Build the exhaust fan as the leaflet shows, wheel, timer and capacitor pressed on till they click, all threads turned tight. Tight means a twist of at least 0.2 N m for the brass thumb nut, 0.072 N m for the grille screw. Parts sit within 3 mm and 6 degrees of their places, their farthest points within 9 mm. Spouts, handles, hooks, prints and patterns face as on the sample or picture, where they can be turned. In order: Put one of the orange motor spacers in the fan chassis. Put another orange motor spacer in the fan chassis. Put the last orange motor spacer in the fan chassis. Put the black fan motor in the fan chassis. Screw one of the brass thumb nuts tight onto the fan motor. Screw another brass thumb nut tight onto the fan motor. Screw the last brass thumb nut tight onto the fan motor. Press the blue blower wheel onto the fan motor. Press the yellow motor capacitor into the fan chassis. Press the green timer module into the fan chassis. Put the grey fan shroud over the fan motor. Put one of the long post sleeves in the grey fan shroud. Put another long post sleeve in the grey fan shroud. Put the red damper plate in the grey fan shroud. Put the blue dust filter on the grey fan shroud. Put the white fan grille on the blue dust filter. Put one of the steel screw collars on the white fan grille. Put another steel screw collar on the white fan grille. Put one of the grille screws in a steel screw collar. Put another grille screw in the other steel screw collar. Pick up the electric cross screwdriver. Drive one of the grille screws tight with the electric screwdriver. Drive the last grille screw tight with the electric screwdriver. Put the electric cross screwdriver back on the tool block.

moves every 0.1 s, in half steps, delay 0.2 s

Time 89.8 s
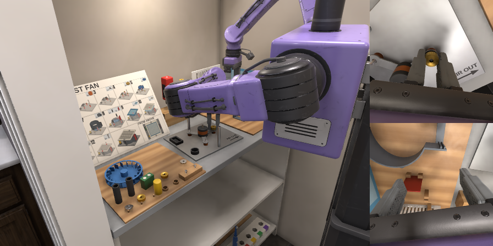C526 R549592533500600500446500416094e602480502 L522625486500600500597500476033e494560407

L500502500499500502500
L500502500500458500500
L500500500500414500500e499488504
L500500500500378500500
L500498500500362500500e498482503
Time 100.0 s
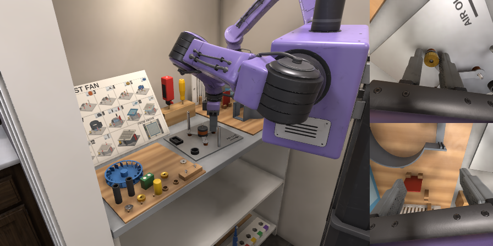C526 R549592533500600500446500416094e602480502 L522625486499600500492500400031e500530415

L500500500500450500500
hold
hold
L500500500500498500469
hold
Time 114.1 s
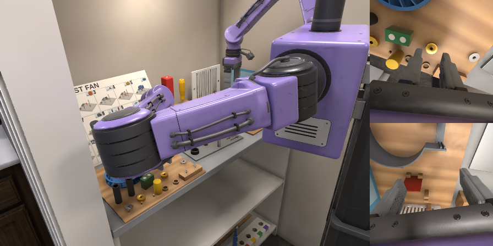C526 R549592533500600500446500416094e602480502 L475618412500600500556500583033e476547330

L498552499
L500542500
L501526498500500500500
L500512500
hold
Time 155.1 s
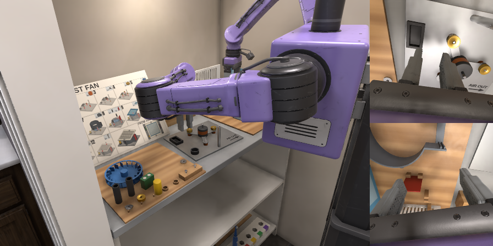C526 R549592533500600500446500416094e602480502 L492616470500600500578500563033e479552389

L475488431500450500500
L475490431500450500500
L475490431498450499500e482482433
L475490431498450499500e484482432
L474488430498448499500e487482432
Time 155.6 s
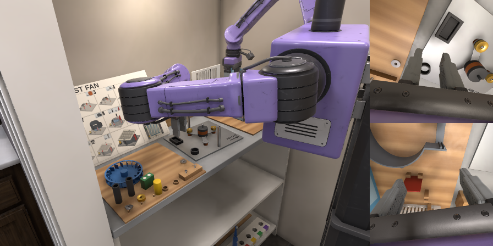C526 R549592533500600500446500416094e602480502 L487613457500600500552500586033e473548376

L474488430500448500500e490482434
L475488431500448500500e494486429
L475488431500450500500
L475490431498450499500
L475492431498450499500
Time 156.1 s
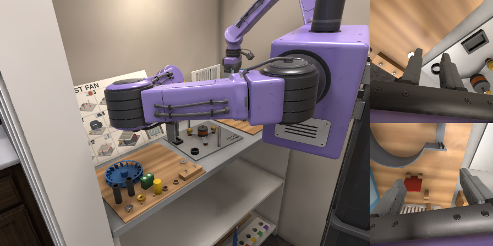C526 R549592533500600500446500416094e602480502 L482611443500600501518500598033e470545362

L474490433498450499500
L474488433500450500500
L475488431500448500500e510488431
L475490431500448500500e513492430
L475490431498450499500e515496434
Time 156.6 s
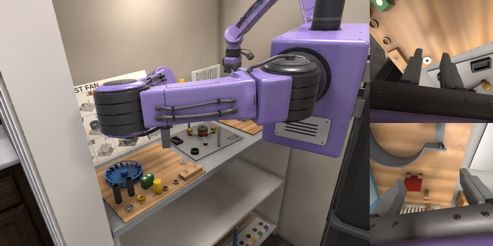C526 R549592533500600500446500416094e602480502 L476609429500600500484500599033e471541348

L475488431498450499500
L475488431498450499500
L474488430500450500500
L475490431500450500500
L475490431500448500500
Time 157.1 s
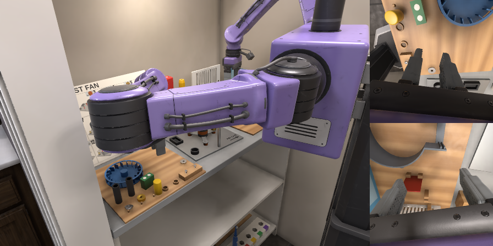C526 R549592533500600500446500416094e602480502 L471607416500600500450500587033e474539334

L475490431498448499500
L475490431498448499500
L476492434498450499500
L476494437499450502500
L477502442499450502500
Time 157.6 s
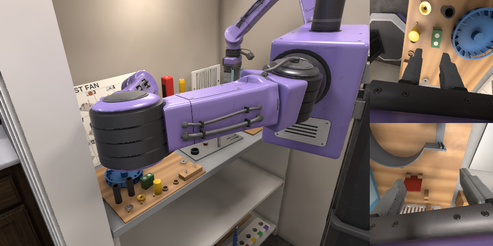C526 R549592533500600500446500416094e602480502 L466605402501600500423500564033e479538321

L481508447499450502500
L484518454500450500500
L486526461500450500500
L488536469500450500500
L490542476500450500500
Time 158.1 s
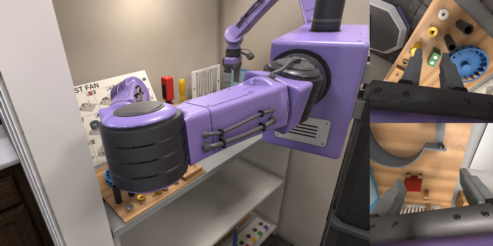C526 R549592533500600500446500416094e602480502 L462606391500600500406500534033e486538312

L494546484500454500500
L496544488500458500500
L497538493500468500500
L500528497500478500500
L500516500500488500500
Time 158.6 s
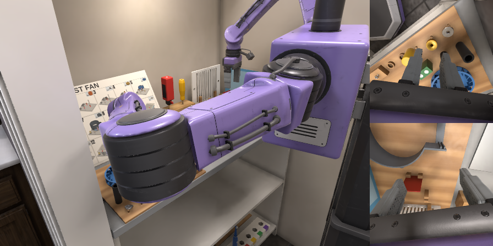C526 R549592533500600500446500416094e602480502 L461614387500600500400500502033e487540310

hold
hold
hold
L501514498e502510501
L501530498500498500500
L501548498
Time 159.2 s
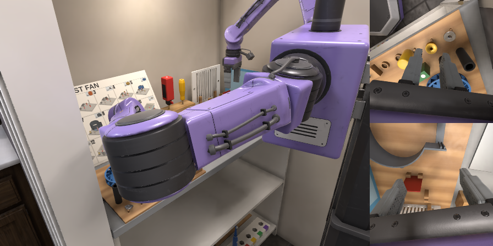C526 R549592533500600500446500416094e602480502 L461617387500600500400500495033e487540310

L500554500
L500552500
L500542500
L503526500
hold
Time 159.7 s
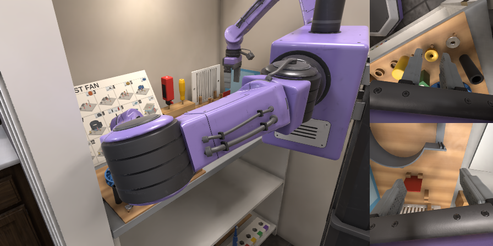C526 R549592533500600500446500416094e603481502 L461625386500600500400500494033e486542312

hold
L500500500500500500468
hold
hold
hold
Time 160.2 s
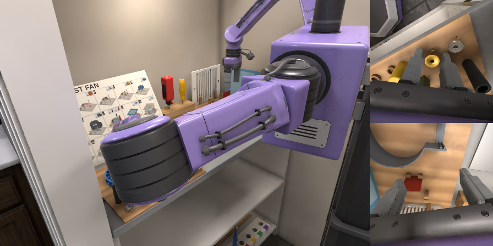C526 R549592533500600500446500416094e603481502 L461629386500600500400500494024e485543312

L500500500
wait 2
L500484500
L500466500
L500434503
L505412506
L523410533
